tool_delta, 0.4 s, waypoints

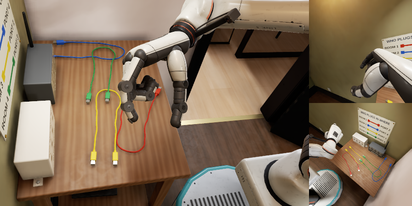R 63 410 309, 5 54 -84, -92 -30 -25, 51, tips 22 13 177, 22 110 174, 8 62 106, -14 57 94, -30 55 85. Base. Camera 717, 12 76 64, 99 -16 0

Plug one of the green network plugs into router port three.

R434509473502487512477t500516483i502486483m500500500r500500500l500500500 B500500500
